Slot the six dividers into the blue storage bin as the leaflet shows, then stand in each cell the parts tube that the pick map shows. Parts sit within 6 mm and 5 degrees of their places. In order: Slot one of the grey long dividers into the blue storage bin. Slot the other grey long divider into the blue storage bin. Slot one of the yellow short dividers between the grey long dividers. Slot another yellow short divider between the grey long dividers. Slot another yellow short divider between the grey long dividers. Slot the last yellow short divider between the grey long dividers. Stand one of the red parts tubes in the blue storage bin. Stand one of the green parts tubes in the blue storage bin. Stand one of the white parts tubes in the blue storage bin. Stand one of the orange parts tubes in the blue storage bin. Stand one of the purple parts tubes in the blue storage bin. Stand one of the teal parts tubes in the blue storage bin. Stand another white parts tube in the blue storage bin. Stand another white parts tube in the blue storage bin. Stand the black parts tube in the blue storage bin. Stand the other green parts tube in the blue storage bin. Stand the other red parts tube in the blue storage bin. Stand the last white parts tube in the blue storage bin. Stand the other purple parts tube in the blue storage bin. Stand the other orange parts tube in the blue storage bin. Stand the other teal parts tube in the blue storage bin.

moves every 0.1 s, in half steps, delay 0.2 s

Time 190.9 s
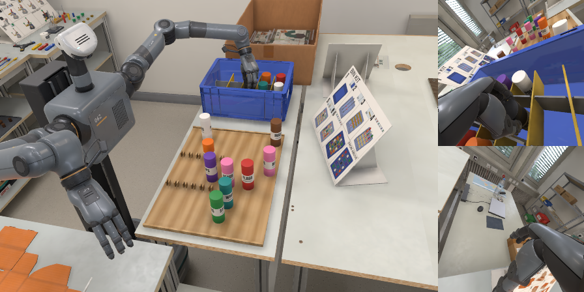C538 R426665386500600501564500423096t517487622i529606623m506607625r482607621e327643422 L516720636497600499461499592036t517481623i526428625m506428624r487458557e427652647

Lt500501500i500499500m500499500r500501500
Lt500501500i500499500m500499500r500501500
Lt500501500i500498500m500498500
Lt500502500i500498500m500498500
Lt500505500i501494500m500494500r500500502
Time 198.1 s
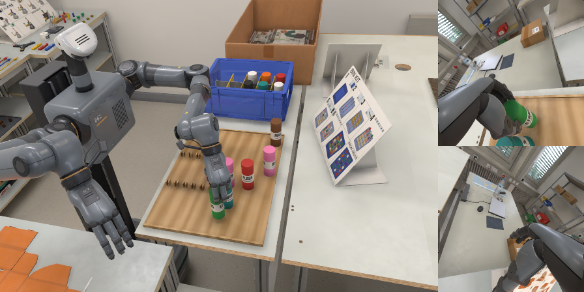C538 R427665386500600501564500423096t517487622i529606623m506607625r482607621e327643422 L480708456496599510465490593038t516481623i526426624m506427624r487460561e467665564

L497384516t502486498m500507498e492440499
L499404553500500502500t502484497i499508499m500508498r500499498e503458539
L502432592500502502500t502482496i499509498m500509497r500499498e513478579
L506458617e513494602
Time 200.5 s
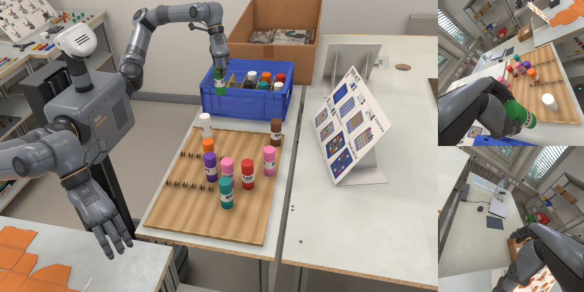C538 R426665386500600501564501423096t517487622i529606623m506607625r482607621e327643422 L486673594496599511471489595037t517481623i526427625m506428624r486458556e405638649

L505504625
L505506627502502502500
L505510627
L505516625502502500500
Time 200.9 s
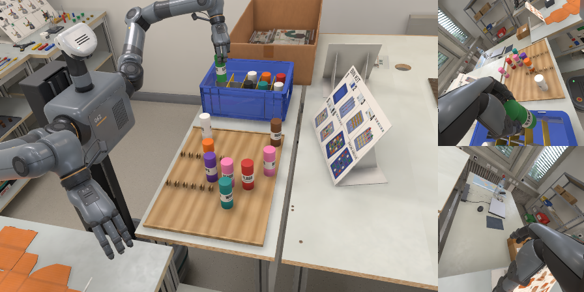C538 R426665386500600501564500423096t517487622i529606623m506607625r482607621e327643422 L487673621496599511473489596037t517481623i526427625m506428624r486458556e399637649

L505520625
L506528621
L504536618504500501500
L504550604
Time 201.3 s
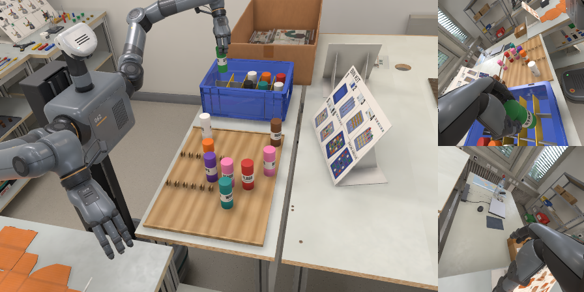C538 R426665386500600501564500423096t517487622i529606623m506607625r482607621e327643422 L488676644496599510474489596037t517481623i526427625m506428624r486458556e401638649

L505562586
L503556553
L502544525
L501526508
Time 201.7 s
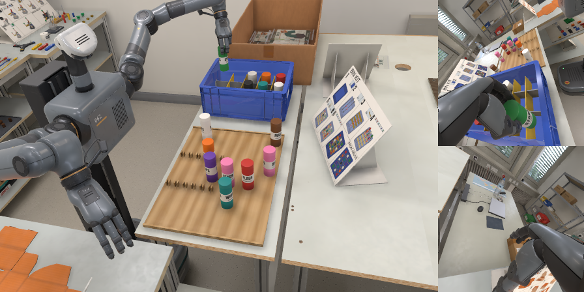C538 R427665386500600501564500423096t517487622i529606623m506607625r482607621e327643422 L489688666495599511474488596037t517481623i526427625m506428624r486458556e409642650

L500512502
hold
hold
L500500500
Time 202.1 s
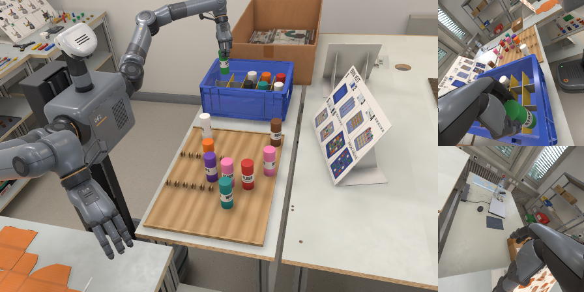C538 R426665386500600501564500423096t517487622i529606623m506607625r482607621e327643422 L489692667495599512474488596037t517481623i526427625m506428624r486458556e409642650

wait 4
L498500498
hold
hold
L500498500
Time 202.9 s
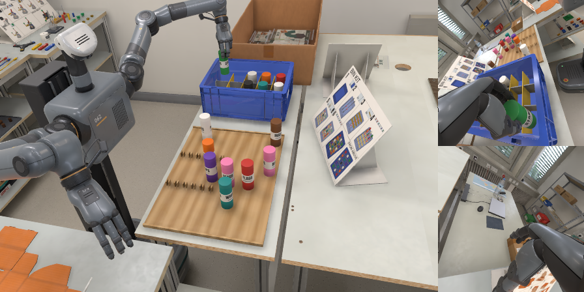C538 R426665386500600501564500423096t517487622i529606623m506607625r482607621e327643422 L489692667495599512474487596037t517481623i526427625m506428624r486458556e409642650

hold
L500512500500500502500
L500532500495500503500
L500554502495502503500
L500570502498500502500
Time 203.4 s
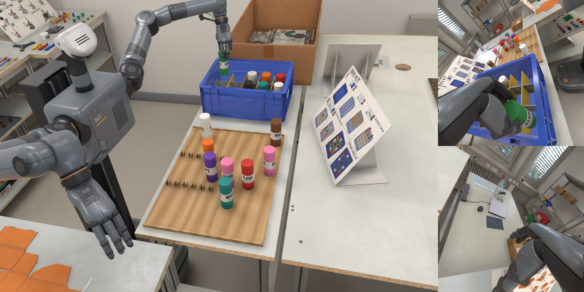C538 R426665386500600501564500423096t517487622i529606623m506607625r482607621e327643422 L489695666494599510474488596037t517481623i526427625m506428624r486458556e410642650

L500576500498500502500t501480496m500509498
L500578500
L500570500
L498554500
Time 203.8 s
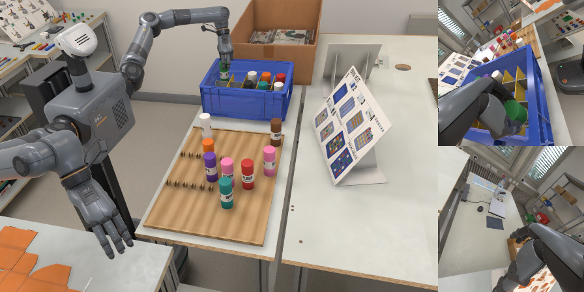C538 R426665386500600501564500423096t517487622i529606623m506607625r482607621e327643422 L488712667492599508475490596037t516481623i526427625m506427625r486458556e413644650

L498534500
L500512500
hold
hold
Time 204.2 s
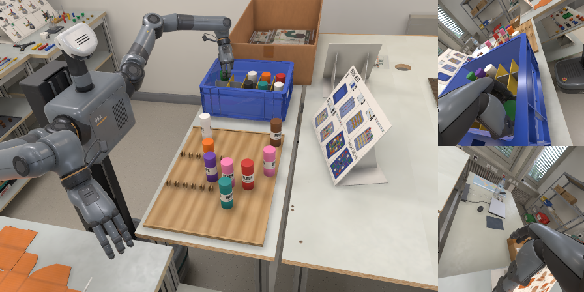C538 R426665386500600501564500423096t517487622i529606623m506607625r482607621e327643422 L488720667492599508475490596037t515481623i526427625m506427625r486458556e414645650

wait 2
L500502500t502485498i499508499m500508498
Lt501495499i500503499m500503499
Lt500501500i500499500m500499500
Lt500501500i500498500m500498500
Lt500501500i500498500m500498500
Lt500501500i500498500m500498500
Lt500505500i501494500m500494500r500501502
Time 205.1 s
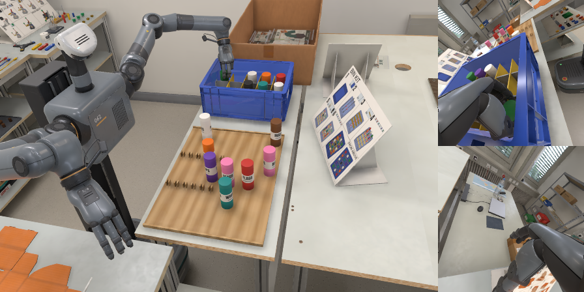C538 R426665386500600501564500423096t517487622i529606623m506607625r482607621e327643422 L488720666493599508475490596041t515483623i526426625m506426625r486458556e414645650

Lt501505500i500495500r500501505
Lt501505500r500501505
Lt501503500r500501506
L500496502t501502500r500501505
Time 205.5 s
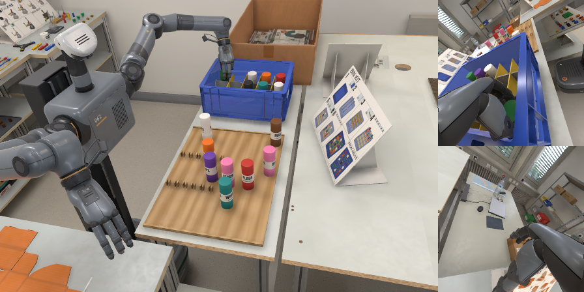C538 R426665386500600501564500423096t517487622i529606623m506607625r482607621e327643422 L488720666493599508475490596051t516487624i527420625m506420625r487459560e414645650

L497476504r500501504
L498450500
L498422486r500500501
R500500500 L502408466498500500500t499501500
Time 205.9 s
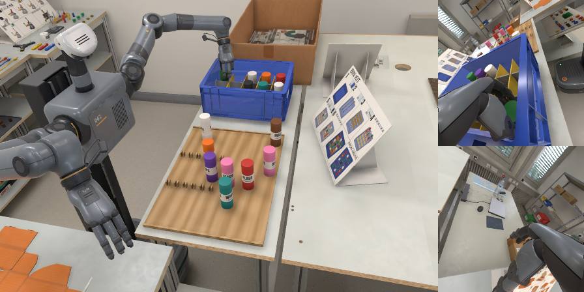C538 R427665386500600501564500423096t517487622i529606623m506607625r482607621e327643422 L488717667493599508475490596052t518488624i527420625m506419625r487460566e413644650

L506420428496500501500t499498500
R498500498 L515444391495498505500
L518468373495498507500
L518482369493498505500
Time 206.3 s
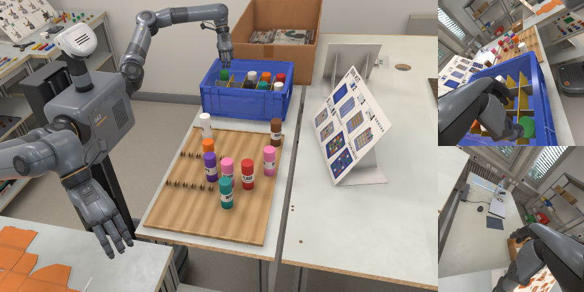C538 R427665386500600501564500423096t517487622i529606623m506607625r482607621e327643422 L489701659493599507475491596053t517489624i527420625m506419625r487460566e408642650

L518494369491498505500t500499500
R500500502 L518500369491498507500
L516504369491498507500
L518506369491498505500
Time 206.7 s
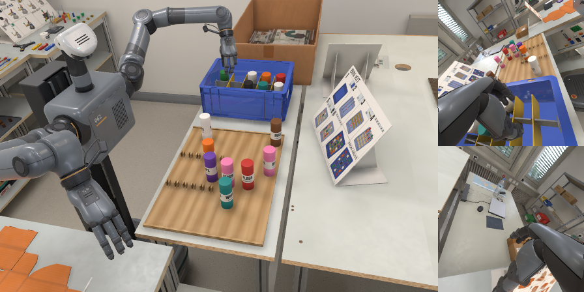C538 R426665386500600501564500423096t517487622i529606623m506607625r482607621e327643422 L493696627488599503473494596051t517487624i527420625m506419625r487460566e409641649

L518510369491498505500
L516512369493498505500
L516514371493496505500
L518514371491496505500
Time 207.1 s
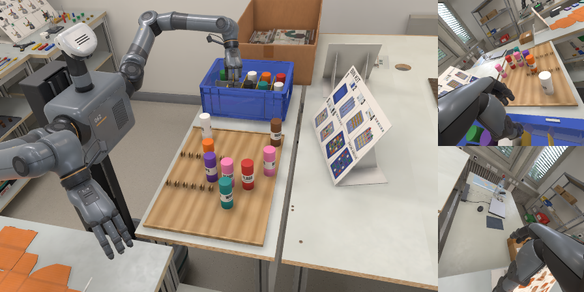C538 R426665386500600501564500423096t517487622i529606623m506607625r482607621e327643422 L495697602484599498472497596051t517487624i527420625m506419625r487460566e414643649

L518514369491498505500
L518516369491498505500
L518516369491498505500e575530466
L518516369493498505500
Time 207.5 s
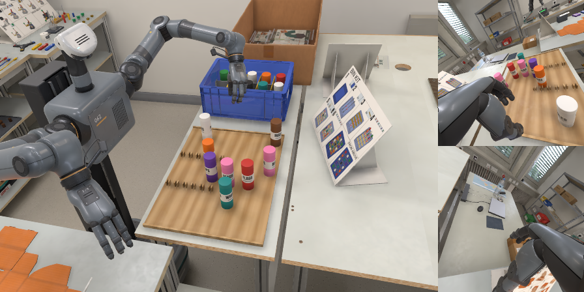C538 R426665386500600501564500423096t517487622i529606623m506607625r482607621e327643422 L498700573480598493470501595051t517487624i527420625m506419625r487460566e428649646

L518514369493498505500
L516516369493496505500
L518516369491496505500
L518516369491498503500e566526424
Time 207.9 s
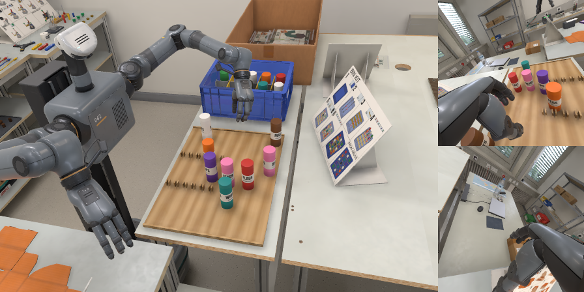C538 R426665386500600501564500423096t517487622i529606623m506607625r482607621e327643422 L502703541476596487468505595051t517487624i527420625m506419625r487460566e449658633

L518518369493498503500e559520417
L518516371493496503500e554518410
L515516387
L512512407496498499500
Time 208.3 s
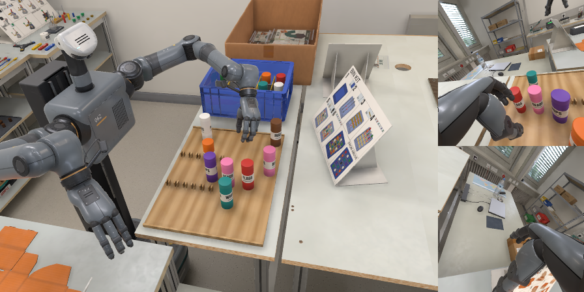C538 R426665386500600501564500423096t517487622i529606623m506607625r482607621e327643422 L505706513472594482467508594051t517487624i527420625m506419625r487460566e462663615

L509510439
L506506465
R502498502 L505504485
L503502494
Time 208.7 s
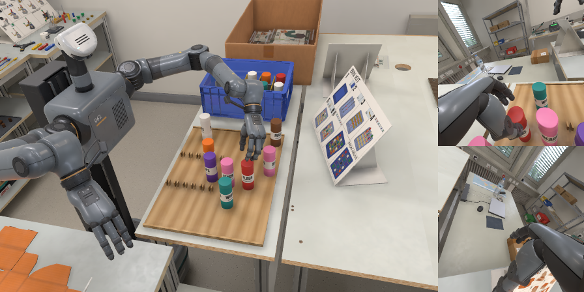C538 R426665386500600501564500423096t517487622i529606623m506607625r482607621e327643422 L507708496471594480466510593051t517487624i527420625m506419625r487460566e466666604

hold
R498500500 L500500498
hold
hold
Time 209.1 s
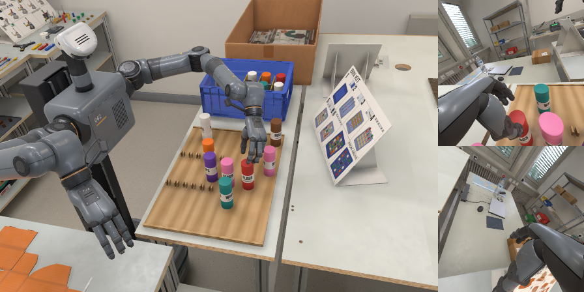C538 R427665386500600501564500423096t517487622i529606623m506607625r482607621e327643422 L508709493472594479465510593051t517487624i527420625m506419625r487460566e467666602

hold
hold
L502500502
L502502502
hold
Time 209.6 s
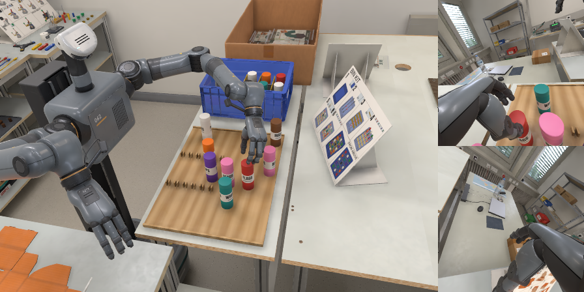C538 R426665386500600501564500423096t517487622i529606623m506607625r482607621e327643422 L508709493472594479465510593051t517487624i527420625m506419625r487460566e467666602

hold
hold
L500512500500500502500t500502500i500498500m500498500
L500526500
L500536502
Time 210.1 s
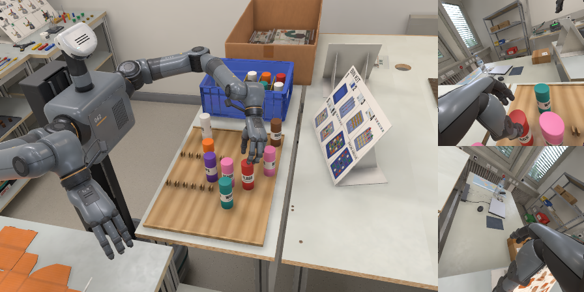C538 R426665386500600501564500423096t517487622i529606623m506607625r482607621e327643422 L508709493472594479465510593051t517487624i527420625m506419625r487460566e467666602

L502538502
L500534500
L500528500e502504498
L500514500
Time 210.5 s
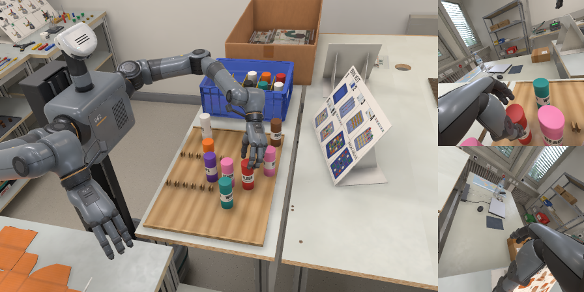C538 R426665386500600501564500423096t517487622i529606623m506607625r482607621e327643422 L508717494471593479465510593054t517488624i527418625m506418625r487460566e467670602

L500502500
hold
hold
Lt500497500i500503500m500503500
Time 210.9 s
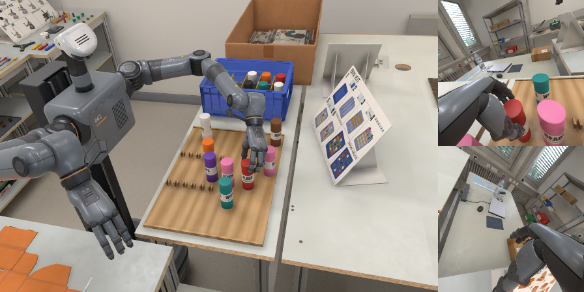C538 R426665386500600501564500423096t517487622i529606623m506607625r482607621e327643422 L508719493471593479465510593054t517488624i527418625m506418625r487460566e467670602

Lt500495500i500505500m500505500
Lt500495500m500505500
Lt500496500i500505500m500506500
Lt500496500i500505500m500506500
Lt500496500i499505500m500506500
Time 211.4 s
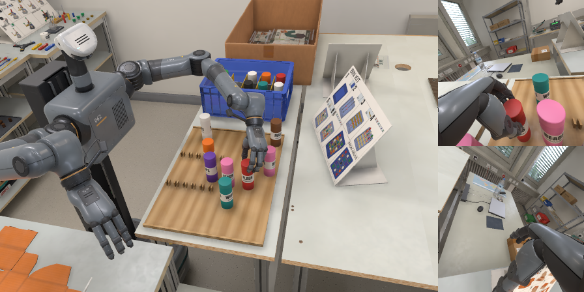C538 R426665386500600501564500423096t517487622i529606623m506607625r482607621e327643422 L508719494471593479465510593044t517484624i526423625m506423625r487460566e467670602

Lt500501500i500501500m500506500
Lt500496499i500502499m500502499
Lt501488498i500506499m500504498r500500498
Lt501484498i499507499m500505498r500500497
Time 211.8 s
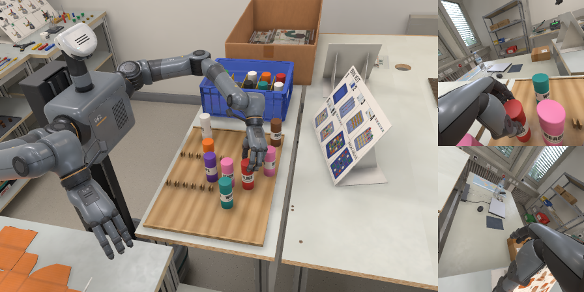C538 R426665386500600501564500423096t517487622i529606623m506607625r482607621e327643422 L508719494471593479465510593041t517484624i526426625m506428625r487460566e467670602

L500496500t501486498r500500497
L500476500t501485498i499508499m500507498r500500497
L499450504m500508498r500500497
L492424521r500500497
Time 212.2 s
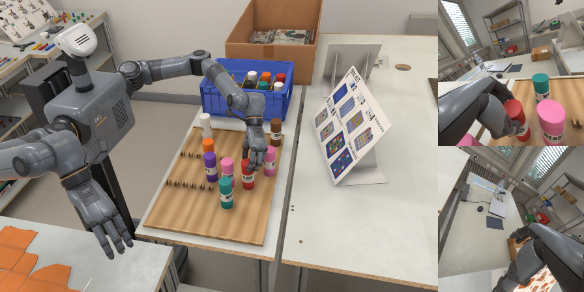C538 R426665386500600501564500423096t517487622i529606623m506607625r482607621e327643422 L508718494471593479465510593038t516481624i526426625m506428625r487460563e467669602

L486410544t502483497i499509499r500500497
L481414574t502482496i499509498m500508497
L476426595500500502500t502480496i499510498m500509497r500499498e462462579
L473440609500498502500r500499498e451464587
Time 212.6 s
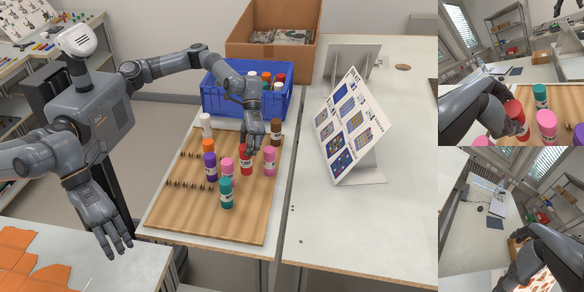C538 R426665386500600501564501423096t517487622i529606623m506607625r482607621e327643422 L506701502472594479465510593037t516481624i526427625m506428625r487460559e464663611

L472450613e445470582
L472458613r500499499e438472577
L470462613
L470464617
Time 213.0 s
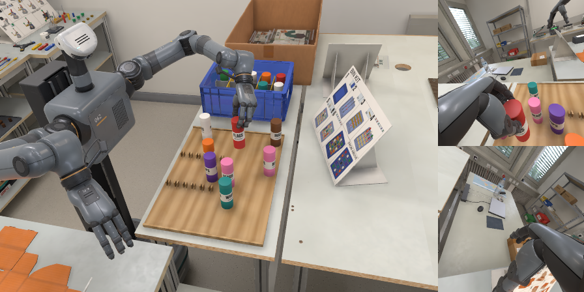C538 R426665386500600501564501423096t517487622i529606623m506607625r482607621e327643422 L500690526472594479464510593037t516481624i526427625m506428624r487459557e452656629

L469468619502500502500
L471470619
L471474619500500502500
L471474619
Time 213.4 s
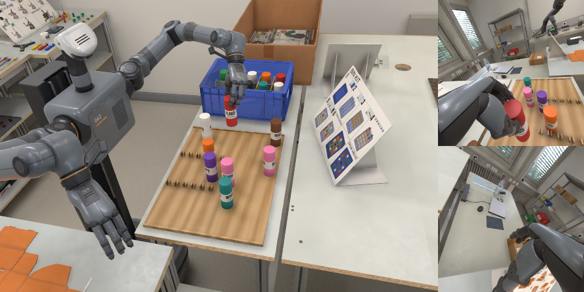C538 R426665386500600501564501423096t517487622i529606623m506607625r482607621e327643422 L494682552472594479463510592037t516481624i526427625m506428624r487458557e434650643

L469476619
L469476621502500500500t503480496r500499499
L471478623
L471482623
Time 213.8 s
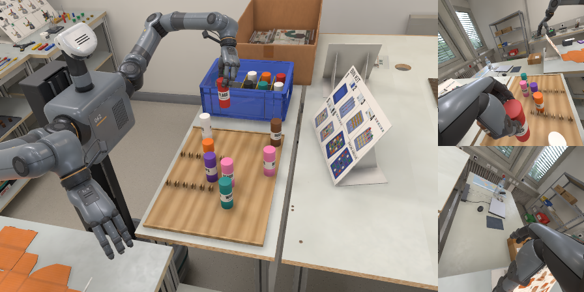C538 R426665386500600501564501423096t517487622i529606623m506607625r482607621e327643422 L489678574471593479463510592037t516481624i526427625m506428624r487458557e420644648

L471486621500498502500e444492507
L471490623
L471496621502500500500
L471514621
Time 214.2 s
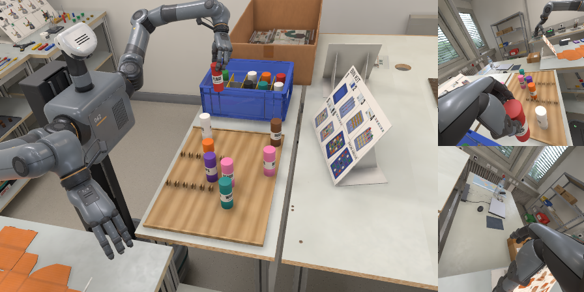C538 R426665386500600501564500423096t517487622i529606623m506607625r482607621e327643422 L482674603472593478461510592037t516481624i526427625m506429624r486457556e403640650

L475534609e479510504
L486564569502500502500e489514506
L497586528
L501574506
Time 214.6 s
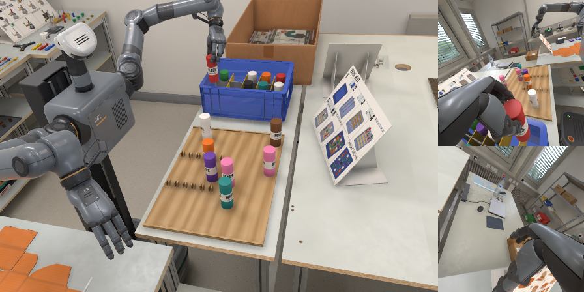C538 R426665386500600501564500423096t517487622i529606623m506607625r482607621e327643422 L477681624472593479461509592037t516481624i526427625m506429624r486457556e397641651

L502546500
L500522500
L498510500
hold
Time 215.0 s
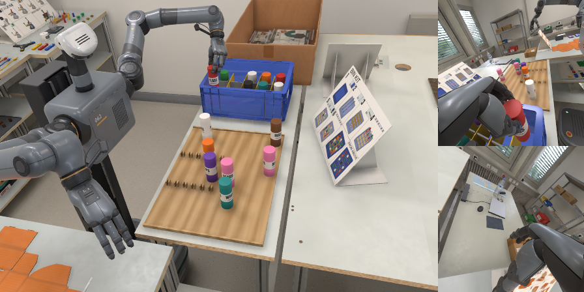C538 R427665386500600501564500423096t517487622i529606623m506607625r482607621e327643422 L477692625471593479461508592037t516481624i526427625m506429624r486457556e398642651

hold
hold
hold
hold
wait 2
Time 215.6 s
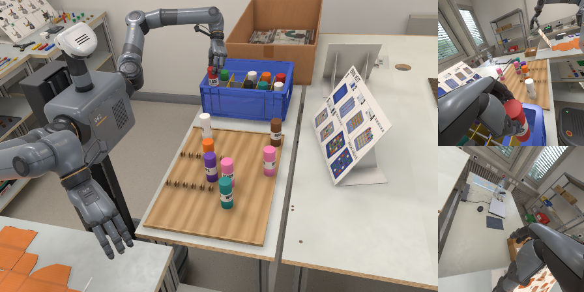C538 R426665386500600501564500423096t517487622i529606623m506607625r482607621e327643422 L477693625471593479461508592037t516481624i526427625m506429624r486457556e398642651

hold
L498520500
L498544500502500502500
L500564500
L500574500
L500578502
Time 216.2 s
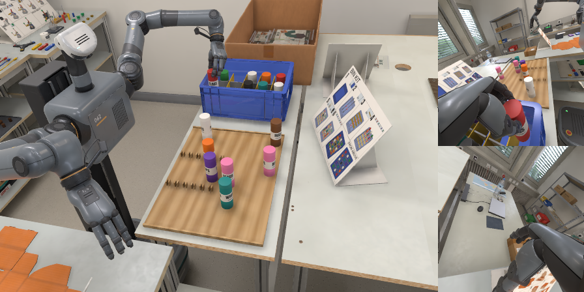C538 R426665386500600501564500423096t517487622i529606623m506607625r482607621e327643422 L476697625470593480461508592037t516481624i526427625m506429624r486457556e399642651

L500574502
L500562500
L500544500
L500524500
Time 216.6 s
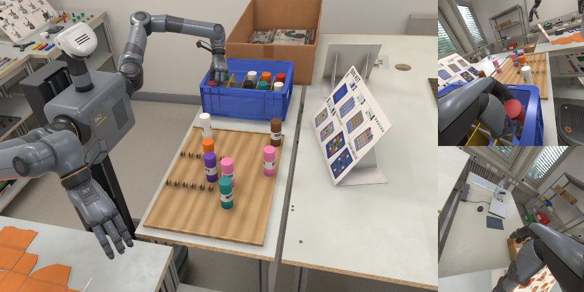C538 R426665386500600501564500423096t517487622i529606623m506607625r482607621e327643422 L476714625469593479462508592037t516481624i526427625m506429624r486457556e403643651

hold
hold
hold
Lt502490498i500505499m500504499
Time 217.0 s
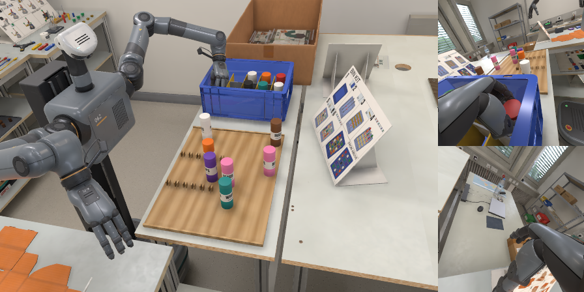C538 R426665386500600501564500423096t517487622i529606623m506607625r482607621e327643422 L476720625470593479462508592037t516481624i526427625m506429624r486457556e405643651

Lt500499500i500501500m500501500
Lt500501500i500499500m500499500
Lt500501500i500498500m500498500
Lt500501500i500498500m500498500
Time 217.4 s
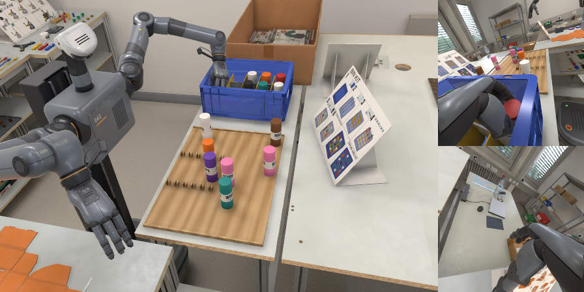C538 R426665386500600501564500423096t517487622i529606623m506607625r482607621e327643422 L476720625470593479462508592039t517483624i526426625m506428625r486457556e405643651

Lt500502500i500497500m500497500
Lt500505500i500495500m500494500r500501504
Lt500503500r500503506
Lr500502507
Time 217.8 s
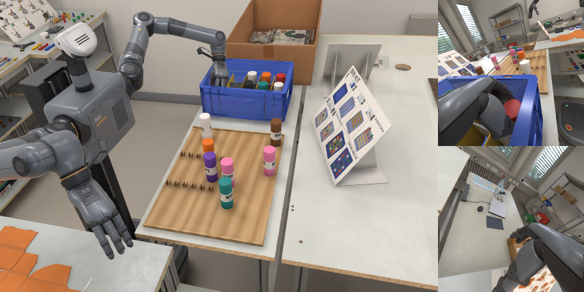C538 R426665386500600501564500423096t517487622i529606623m506607625r482607621e327643422 L476720625470593479462508592046t516486624i526422625m506423625r486457557e405643651

Lr500501506
L500488500r500500504
L500464500t500499500r500500503
L498432498
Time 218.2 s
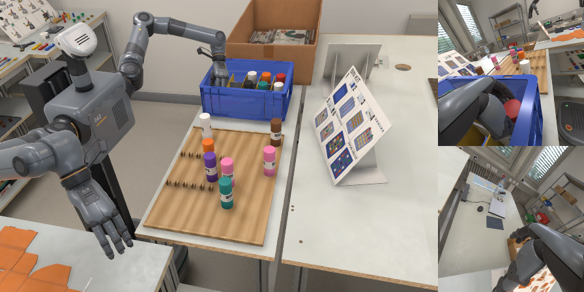C538 R426665386500600501564500423096t517487622i529606623m506607625r482607621e327643422 L476719625470593479462508592051t516487624i527420625m506420625r487460565e404643651

L497404495
L493404470502510498500
L487430425505528495500
L482468389507542493500
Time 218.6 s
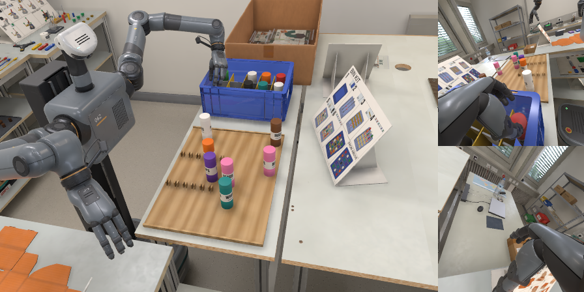C538 R426665386500600501564500423096t517487622i529606623m506607625r482607621e327643422 L476701623470594481464507593050t516487624i527420625m506420625r487460566e399641651

L481504373508550491500
L482526369508552489500
L480536371506552487500
L480538381504548487500
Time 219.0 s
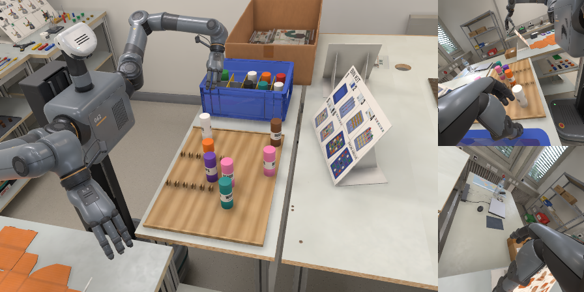C538 R426665386500600501564500423096t517487622i529606623m506607625r482607621e327643422 L472700597473596497499502600050t516487624i527420625m506420625r487460567e405642651

L480536393502542488500
L484528416501530492500
L491518444499516494500
L495510469499508496500
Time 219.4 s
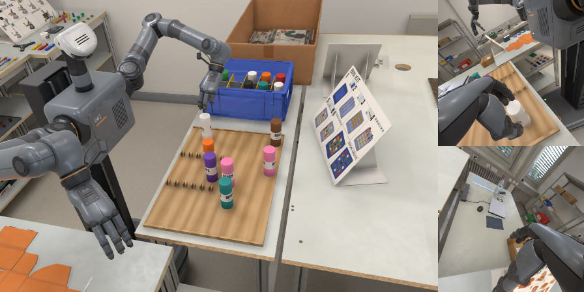C538 R426665386500600501564500423096t517487622i529606623m506607625r482607621e327643422 L467708575482598507530498595050t516487624i527420625m506420625r487460567e420646648

R500498502 L496504487
hold
L500500500
R498500500
